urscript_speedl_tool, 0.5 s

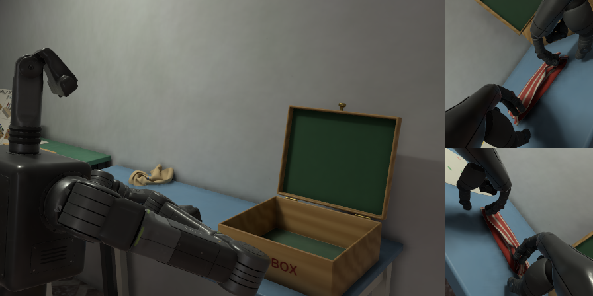R -110 582 1254, 23 93 28, 26 -34 90, 30, tips 15 24 124, 24 69 125, 6 70 126, -10 40 66, -21 39 60. L -218 583 1367, 23 93 28, -88 33 -36, 30, tips 15 -24 125, 23 -69 125, 6 -70 126, -10 -40 66, -21 -39 59. Base. Camera 615, 0 25 97, 100 1 0

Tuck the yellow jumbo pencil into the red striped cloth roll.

speedl(in_tool([0.010, 0.005, -0.059, 0.23, -0.03, 0.14]), a=5) # right
rq_move(145) # right
set_thumb([-0.001, -0.012, 0.000]) # right
set_index([0.000, 0.011, 0.000]) # right
set_middle([0.000, 0.009, -0.002]) # right
set_ring([0.000, 0.000, 0.000]) # right
set_little([0.000, 0.000, 0.000]) # right
speedl(in_tool([0.001, -0.012, -0.044, -0.09, 0.13, 0.32]), a=5) # left
rq_move(154) # left
set_thumb([-0.001, 0.008, 0.000]) # left
set_index([0.000, -0.009, -0.001]) # left
set_middle([0.000, -0.009, 0.000]) # left
set_ring([0.000, 0.000, 0.000]) # left
set_little([0.000, 0.000, 0.000]) # left
set_base([0.000, 0.000, 0.000])
